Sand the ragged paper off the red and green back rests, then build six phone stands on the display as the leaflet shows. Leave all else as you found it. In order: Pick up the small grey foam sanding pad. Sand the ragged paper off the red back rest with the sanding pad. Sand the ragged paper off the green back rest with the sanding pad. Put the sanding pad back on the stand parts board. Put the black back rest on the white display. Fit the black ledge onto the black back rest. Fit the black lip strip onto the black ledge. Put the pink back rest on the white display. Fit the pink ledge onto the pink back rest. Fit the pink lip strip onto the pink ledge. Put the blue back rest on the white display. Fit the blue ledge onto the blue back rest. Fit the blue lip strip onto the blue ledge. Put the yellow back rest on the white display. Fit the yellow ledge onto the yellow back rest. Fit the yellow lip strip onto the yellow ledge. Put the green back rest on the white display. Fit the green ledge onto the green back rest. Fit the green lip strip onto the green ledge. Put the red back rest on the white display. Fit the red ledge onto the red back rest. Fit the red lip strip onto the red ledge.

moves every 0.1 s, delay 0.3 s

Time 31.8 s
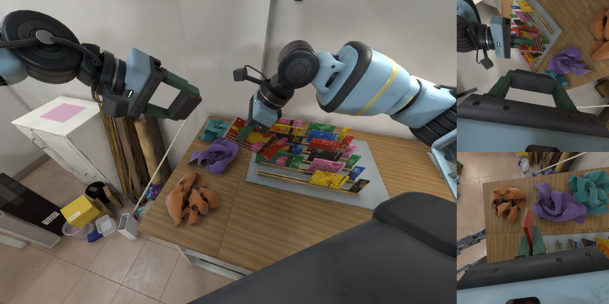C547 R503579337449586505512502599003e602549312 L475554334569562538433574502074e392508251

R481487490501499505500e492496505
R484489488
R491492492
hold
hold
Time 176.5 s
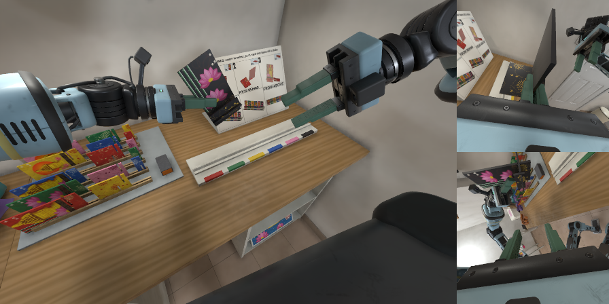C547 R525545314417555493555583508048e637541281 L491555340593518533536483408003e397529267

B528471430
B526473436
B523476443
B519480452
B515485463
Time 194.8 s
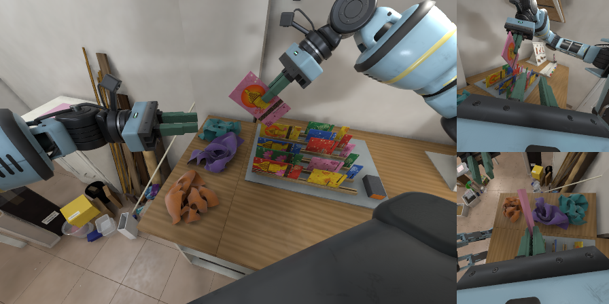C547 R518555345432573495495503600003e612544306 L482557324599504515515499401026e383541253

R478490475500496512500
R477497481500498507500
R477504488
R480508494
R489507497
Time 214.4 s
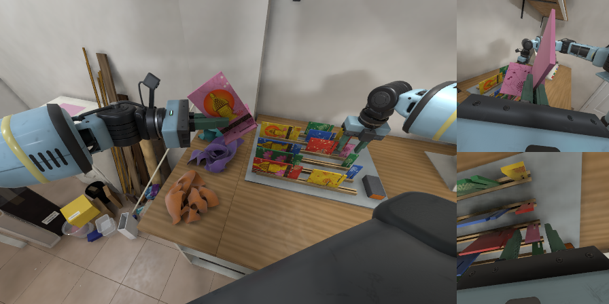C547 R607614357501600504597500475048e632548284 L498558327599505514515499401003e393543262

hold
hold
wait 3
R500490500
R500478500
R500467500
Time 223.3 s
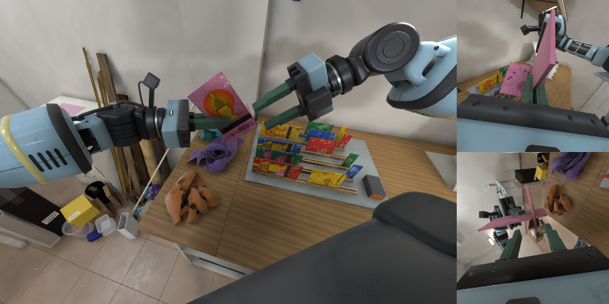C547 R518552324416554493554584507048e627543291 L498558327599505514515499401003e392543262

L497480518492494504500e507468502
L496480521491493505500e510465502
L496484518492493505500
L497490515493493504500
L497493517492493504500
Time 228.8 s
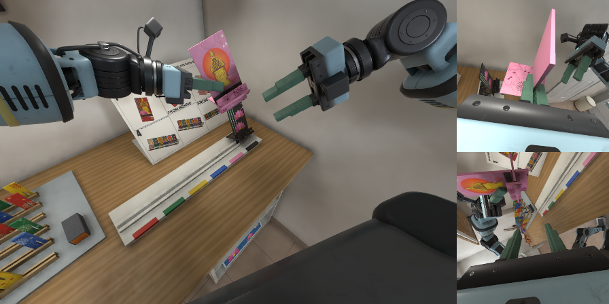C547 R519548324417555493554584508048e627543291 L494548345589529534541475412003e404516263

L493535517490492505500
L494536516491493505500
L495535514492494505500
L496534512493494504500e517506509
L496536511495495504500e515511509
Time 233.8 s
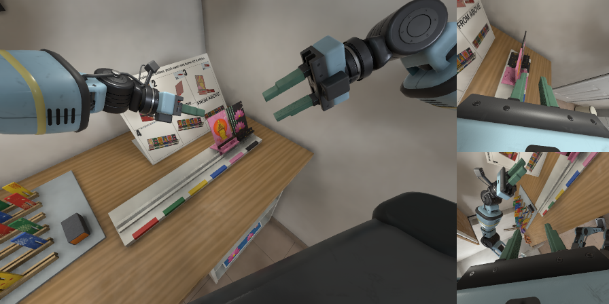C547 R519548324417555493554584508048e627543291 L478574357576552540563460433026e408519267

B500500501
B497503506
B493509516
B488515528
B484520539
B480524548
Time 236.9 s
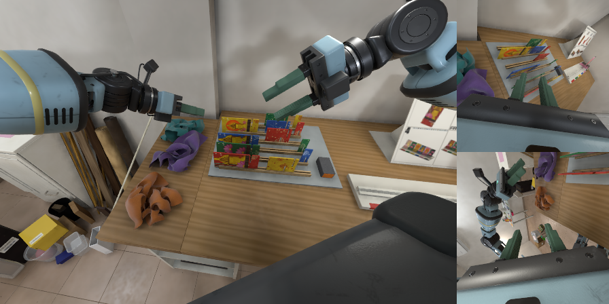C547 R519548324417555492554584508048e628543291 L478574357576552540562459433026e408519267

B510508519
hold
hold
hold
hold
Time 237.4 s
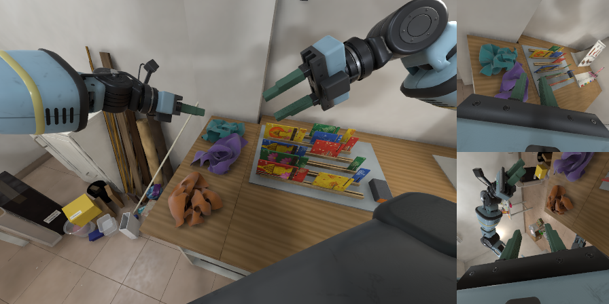C547 R519548324417555493555583508048e628543291 L478574357576551540562459433026e409519267

hold
hold
hold
R503505503502497498478 L501487493503503498500
R506511507504493495500 L502472487507506496500
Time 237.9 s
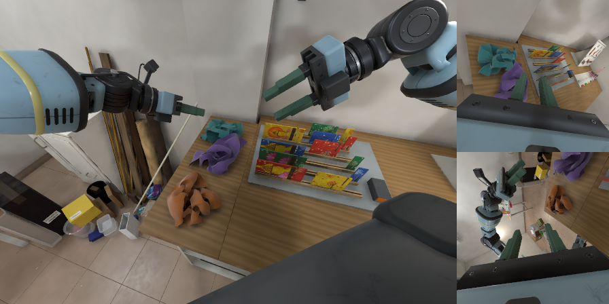C547 R519548324417555493554584508048e627543291 L478574357576552540563460433026e408519267

R508515510506490492500 L501462481510508495500
R510518511507488491500 L502457476512510494500
R511520512508487490500 L501458474513510493500
R511520513508487490500 L500465474513510493500e476503483
R511520513508487490500 L498477478511509494500
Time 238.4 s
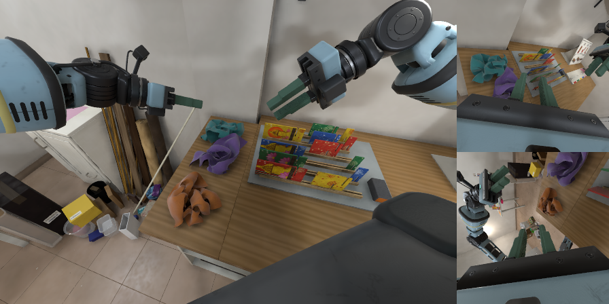C547 R523554328424564486560576523026e624544295 L478558349584540537551466421026e399517261

R511520513508488490500 L497487482509508495500
R512520514507488490500 L496496480510509494500
R512519514507487490500 L495502475511510493500
R511519514508487490500 L494511472512510492500
R511519514509487490500 L495518471513510492500
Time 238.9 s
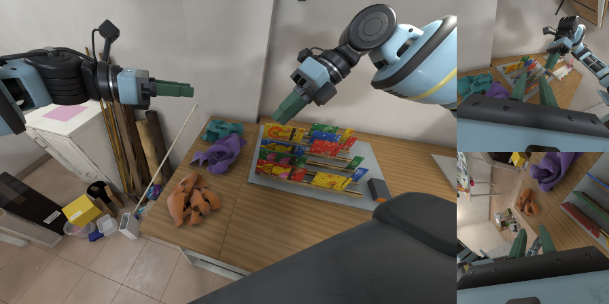C547 R529565335442579481564559549026e618545301 L477547336593523529533480408026e388523254

R512519514508487490500 L503521475512509493500
R512519514508488490500 L512519481509508495500e500527503
R513519515508488490500e492498506 L520513491505505497500e506514508
R512519515508487490500 L523506498
R512518515508487490500 L515502500
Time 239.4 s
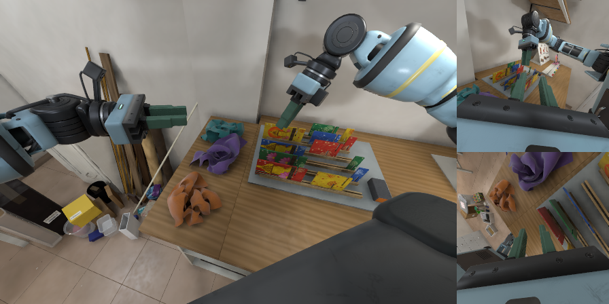C547 R536576343463591482558538572026e613546306 L478555322599506515515498401026e381541250

R512519514508488490500
R511517514508488491500
R511516513508487490500
R509514511508487490500
R507512509508488491500
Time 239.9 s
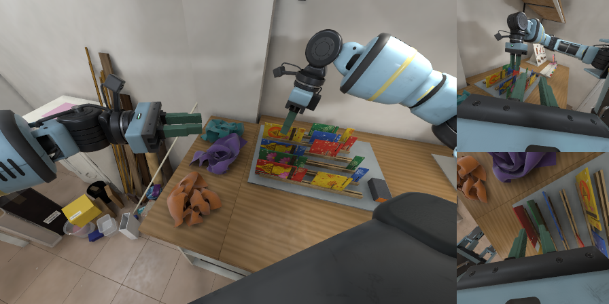C547 R542586351484598490543516589026e609546309 L484556322599504514514499401026e383543253

R507516509506492493500
R507522510503495496500
R505525508
R503523505
R501513502501500500500
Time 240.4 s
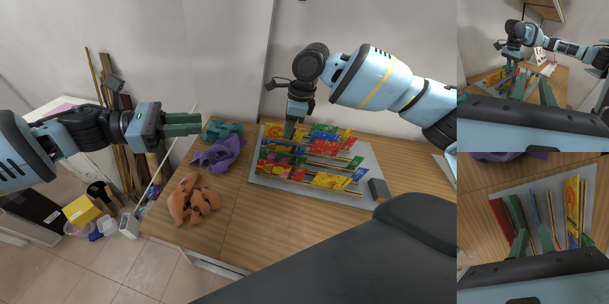C547 R547595357500600499527501596026e606548310 L484556322599504514514499401026e383543253

R500504500 L500500500
hold
hold
R499506501
R499513501e498501501
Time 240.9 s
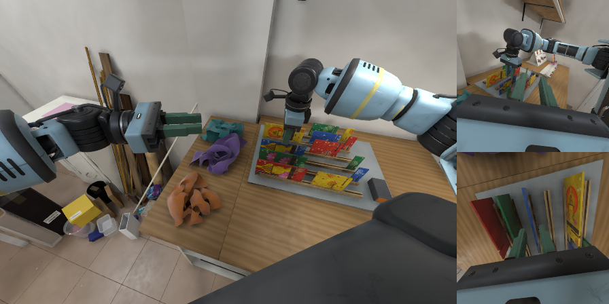C547 R547602358500600500526500597026e607551310 L484556322599504514514499401026e383543253

R499517500
R499517500
R500517499
R500513500 L500500500
R500507500
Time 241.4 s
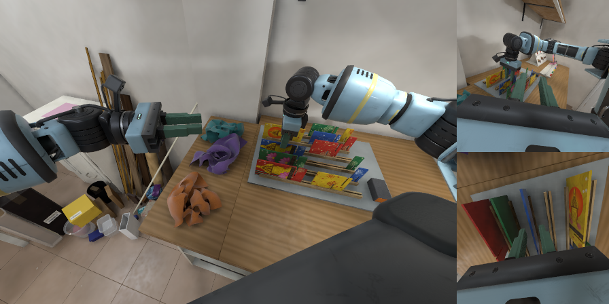C547 R547609358500600500526500597026e606553310 L484557322599504514514499401026e383543253

hold
hold
R500500500500500500474
hold
hold
hold
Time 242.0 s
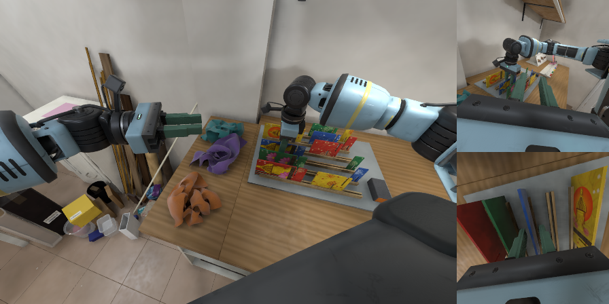C547 R547612358500600500526500597026e606554310 L484557322599504514514499401026e383543253

hold
hold
R500490500
R501479501501500500500
R501468501
R500461500
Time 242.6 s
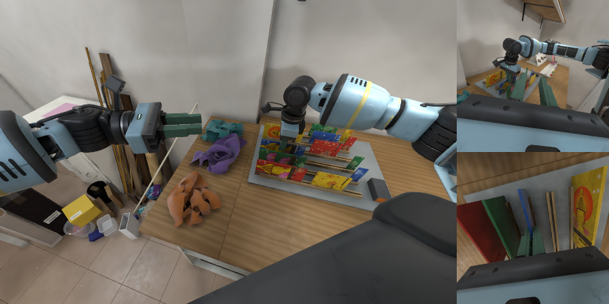C547 R547612358500600500526500597003e606553310 L484557322599504514514499401026e383543253

R498455498e499482502
R496453496e497481503
R491458493500498503500e499485501
R487466490500497507500
R485474488500496512500
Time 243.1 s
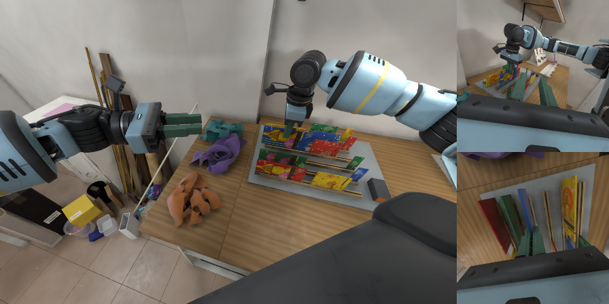C547 R547591358500600501526499596003e606545310 L484557322599504514514499401026e383543253

R484479488500494515500
R481481486501494517500
R479481483501494517500
R478480482500494517500
R477479482500494517500
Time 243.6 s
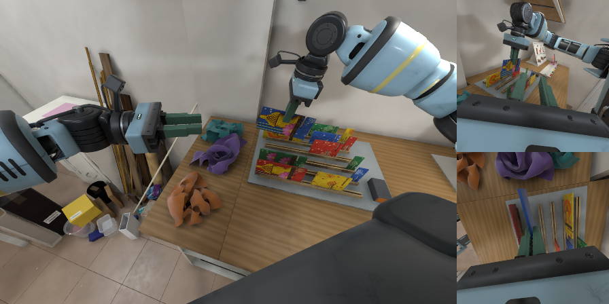C547 R539575352480598501518502598003e610543308 L484557322599504514514499401026e383543253

R478480482501494517500
R478480482501493517500
R478479482501493517500e507500494
R478479481501494516500
R478478481501494517500
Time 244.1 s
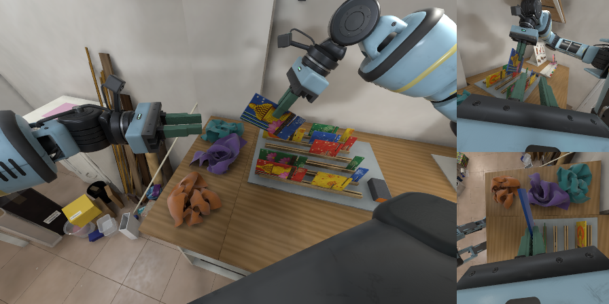C547 R526564342450587499506504600003e614544304 L484557322599504514514499401026e383543253

R479479482500493517500
R482481485500494517500
R483485487501494516500
R481491487501495511500
R478496488500497507500
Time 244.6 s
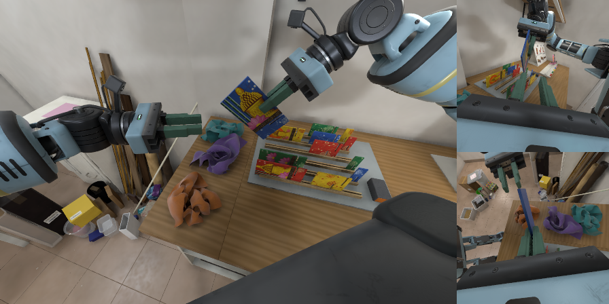C547 R514552332426567492492502600003e617546302 L484557322599504514514499401026e383543253

R478503492e492501507
R481508495
R489505497
hold
R500500500
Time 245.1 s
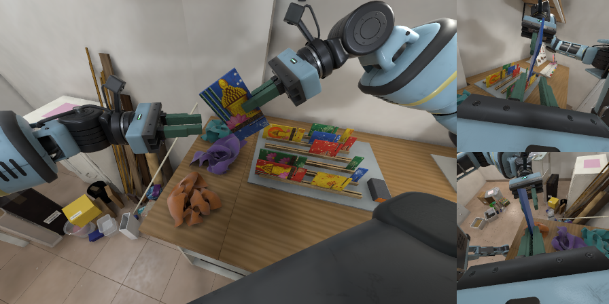C547 R503550326417555488486500599003e614548305 L484557322599504514514499401026e383543253

hold
L502500501
L510502502
L520503504
L525503505
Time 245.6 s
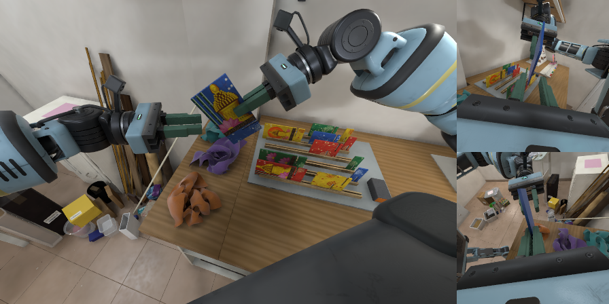C547 R502551325417555488486500599003e613549305 L485557322599504514514499401026e383543254

L526502504
L524501503
L520500503
L512500502
hold
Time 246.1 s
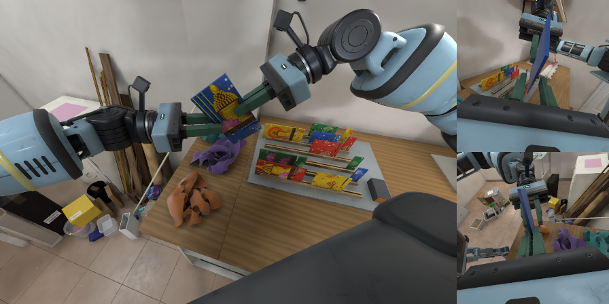C547 R502551325417555488486500599003e613549305 L497558324599504514514499401026e391545260

hold
L499500500500500500474
hold
hold
hold
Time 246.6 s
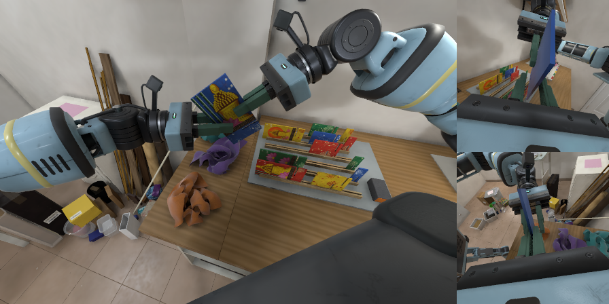C547 R502551325417555488486500599003e613549305 L500558325599504514514499401021e393545262

hold
hold
R500500500500500500523
hold
hold
hold
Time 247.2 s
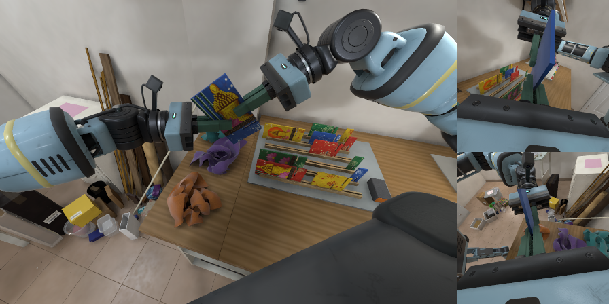C547 R502551325417555488486500599007e613549305 L500558325599504514514499401003e392545262

R502499500
R511493502
R521487504
R532486507500501499500
R539490511500501497500
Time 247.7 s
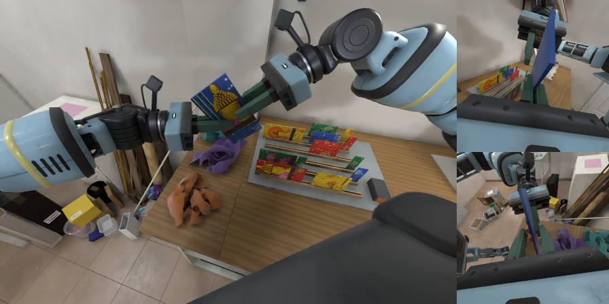C547 R504550326417555488486500599026e614548304 L500558325599504514514499401003e393545262

R539504516499503492500
R536518520499505487500
R536525523499505485500
R538528524499505484500
R540529524499506484500e505497495
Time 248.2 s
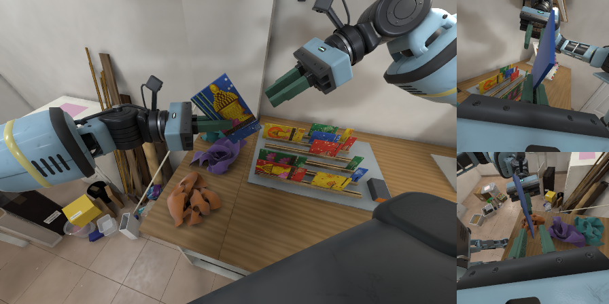C547 R523549333424564492491502600026e622546297 L500558325599504514514499401003e392545262

R540528524499506484500e504496496
R540527524499506484500
R539527524499506485500
R539528524499505485500
R540527525500505484500
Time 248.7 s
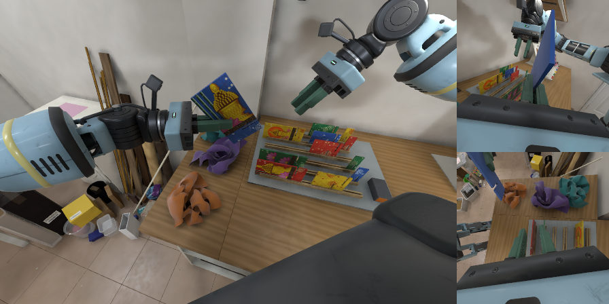C547 R545564346445583497503505600026e624545295 L500558324599504514514499401003e392545262

R540526524500506484500
R540527524499506484500
R540527524499506484500
R539526523499506484500
R536523521500506484500e492500508
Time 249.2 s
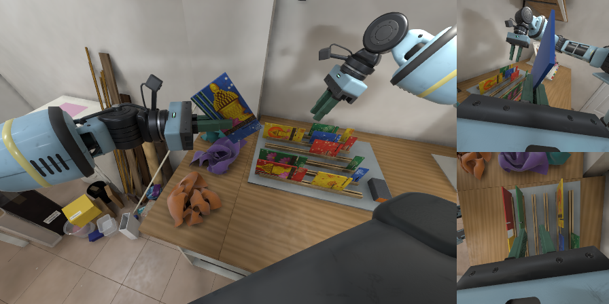C547 R568579360471596500515505599026e622546297 L500558324599504514514499401003e392545262

R531522519500505485500e491499509
R525522516500504489500
R518524512500502493500
R511524508
R506521504
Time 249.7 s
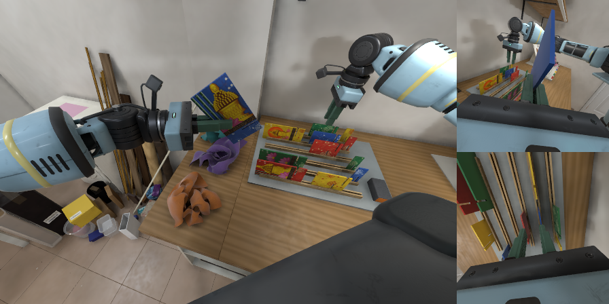C547 R586592371497600500525501597026e618547301 L500558324599504514514499401003e392545262

R502513501
hold
hold
hold
R500508500
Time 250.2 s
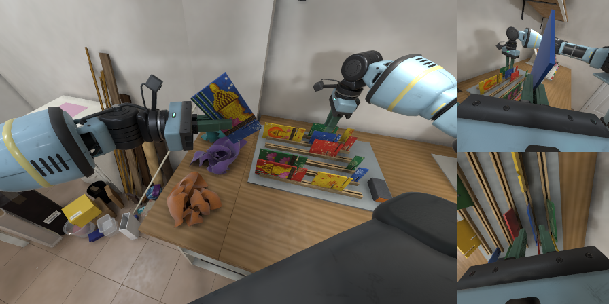C547 R590601373500600500526500597026e617550301 L500558324599504514514499401003e392545262

R500516500501501500500
R501520500
R501520500
R500519500
R499516500
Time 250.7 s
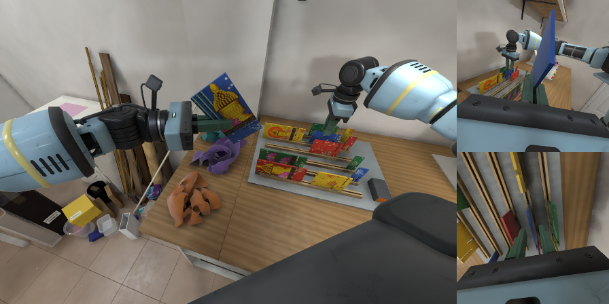C547 R590606373500600501527499596026e618552301 L500558324599504514514499401003e392545262

R500509500
hold
hold
R499500499500500500474
hold
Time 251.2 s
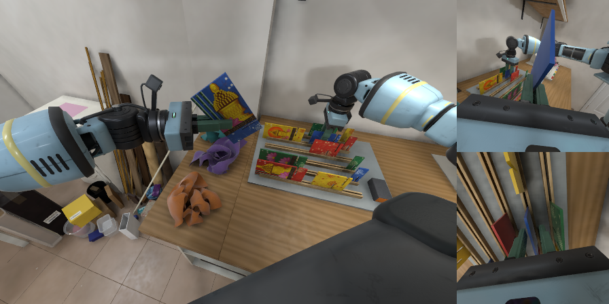C547 R590613373500600501527499596026e617554301 L500558324599504514514499401003e392545262

R500500500
hold
hold
hold
R501490501
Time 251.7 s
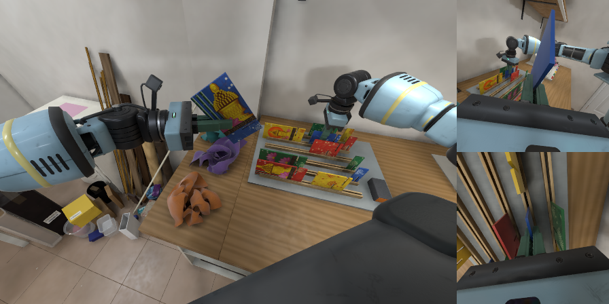C547 R590613372500600501527499596003e617554301 L500558324599504514514499401003e392545262

R501478501
R501467501
R500459501
R498453499e499484502
R495452496e499483502
R490459492498502502500
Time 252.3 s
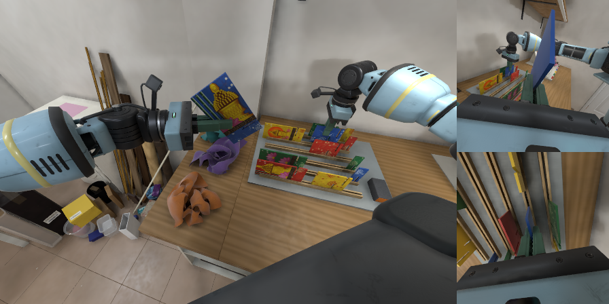C547 R590602373500600501527499596003e618550301 L500558324599504514514499401003e392545262

R486469489495506504500
R484477489493509507500
R484484488492511509500 L500500500
R482485486492513510500
R479484484491513510500
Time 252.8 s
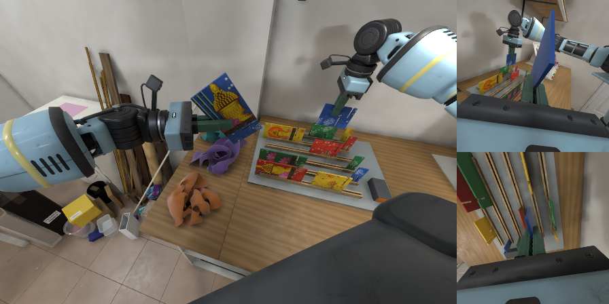C547 R585580369495600497533504594003e616544303 L500558324599504514514499401003e392545262

R477484484491513509500
R477484484492513509500
R477484484492513510500
R477484484491512510500e504497496
R477484484491512510500
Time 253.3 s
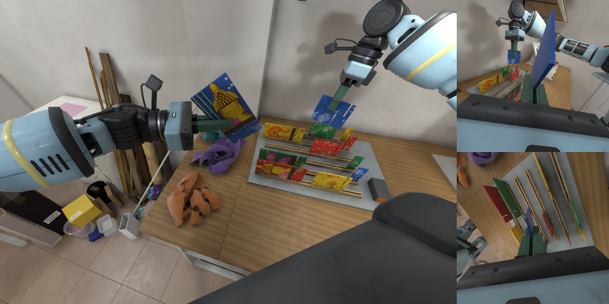C547 R574572361476596485552526582003e616544303 L500558324599504514514499401003e392545262

R477483484492513510500
R477483484492513510500
R477483484491513510500
R477483485491512510500
R478483485492512510500
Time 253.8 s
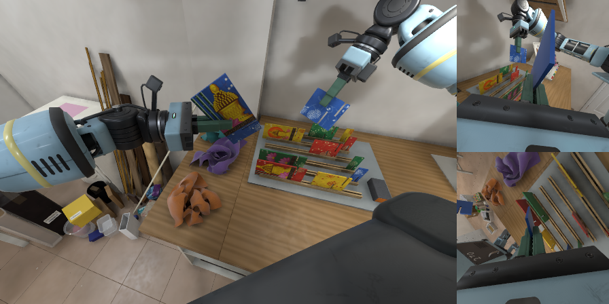C547 R561563352454586479563548561003e619544300 L500558324599504514514499401003e392545262

R477482485492513510500
R478482486492513510500
R478482486491513510500
R478483486491513510500
R481486489492512510500
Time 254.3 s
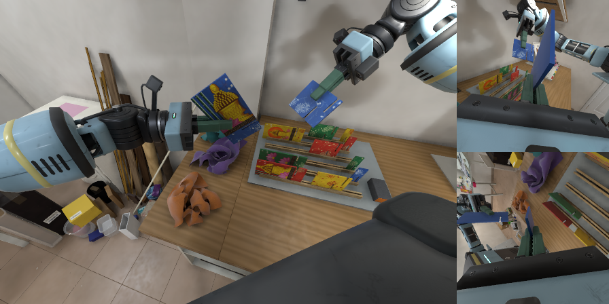C547 R548553343434572480564568536003e624544295 L500558324599504514514499401003e392545262

R484490492493512509500
R482494492495508506500
R478498491497504504500
R477504492
R480508495e496499505
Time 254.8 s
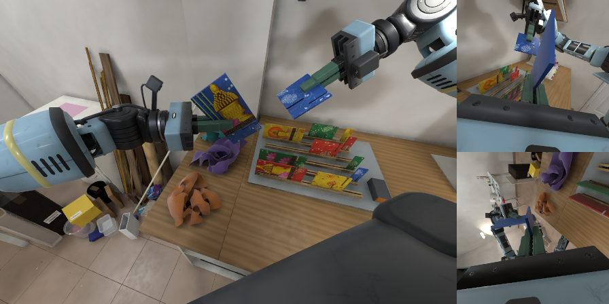C547 R537546337419557488556582510003e628544291 L500558325599504514514499401003e392545262

R489506498
hold
R500501500
hold
R499501500
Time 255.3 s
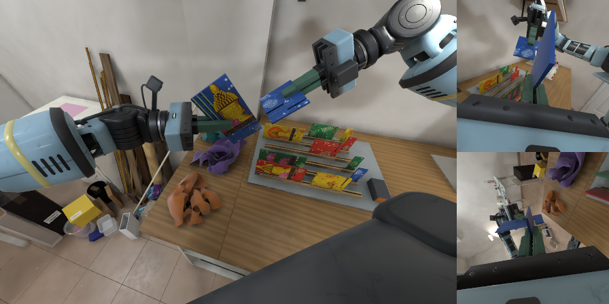C547 R528548334417555488554584508003e626545292 L500558325599504514514499401003e393546262

R494504500500501500500
R488508499
R484511498
R483512498
R484510498
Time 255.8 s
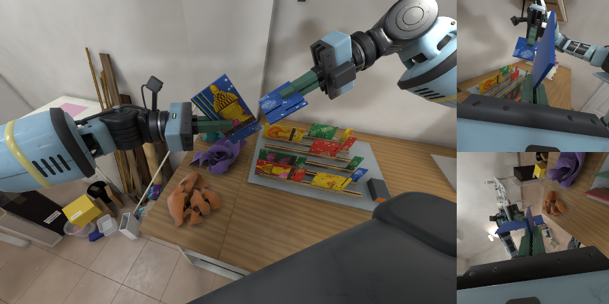C547 R526549334417555489554584507003e626545293 L500559325599504514514499401003e392546262

R487508498
R492505499
hold
hold
hold
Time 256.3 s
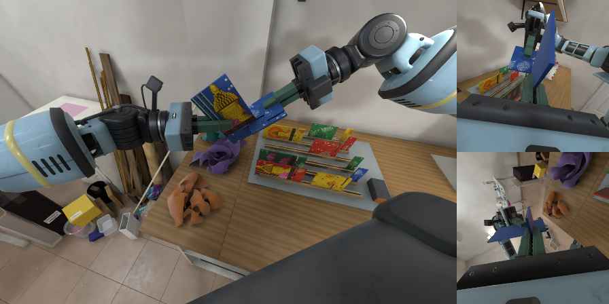C547 R518555333417555489554584507003e623547296 L500558325599504514514499401003e392546262

R496503499
R491506498
R489507498
R491506499
R495503499
R498501500
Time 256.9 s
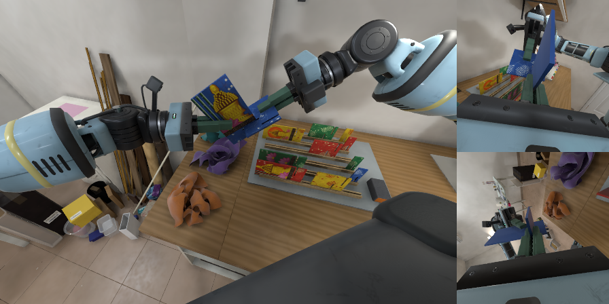C547 R515557332417555489554584507003e621548298 L500559325599504514514499401003e392546262

hold
R500500500
R499500500
R494504499
R488508499
R486509498
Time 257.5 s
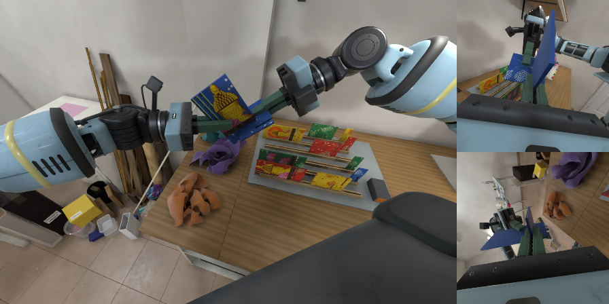C547 R513558332417555489554584507003e621548299 L500559325599504514514499401003e392546262

R487509498
R490507499
R492505499
R495503499
hold
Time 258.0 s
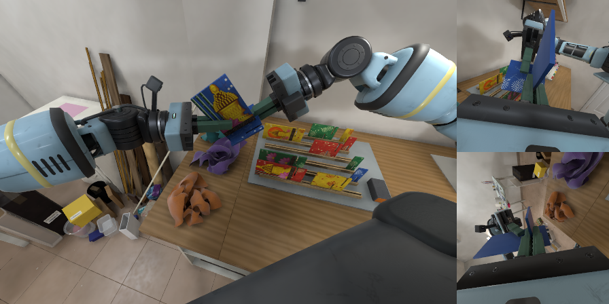C547 R507562331417555489554584507003e617550302 L500559325599504514514499401003e392546262

hold
R500500500
R502499500
R503498500
R503497501e502494499
R503498501
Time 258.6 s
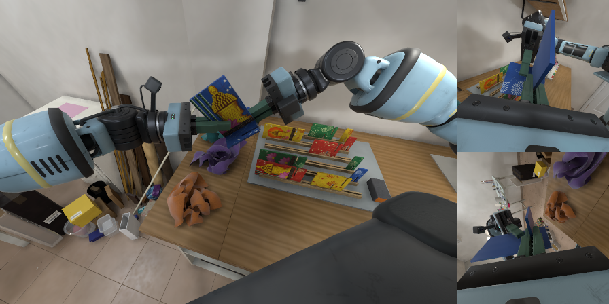C547 R506563331417555489554584507003e617551302 L500559325599505514514499401003e392545262

hold
hold
R501499501
R501499501500501499523
hold
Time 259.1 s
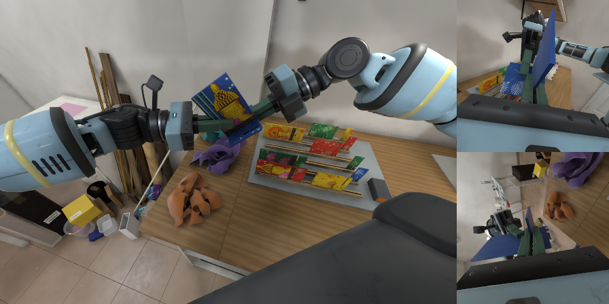C547 R507562331417555489554584507003e618549301 L501558324599504514514499401003e393545262

R501500500500500500500
hold
R502499500
R511492502
R523485503500500500522
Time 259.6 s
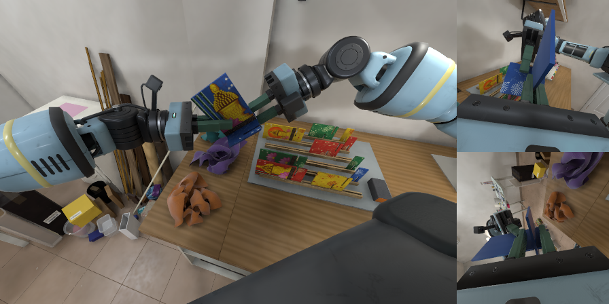C547 R507561331417555489555583507026e618549301 L500558324599505514514499401003e392545262

R534485503500501499500
R541491503500501496500
R544504502500503491500
R544516500500505486500
R545523499499507483500
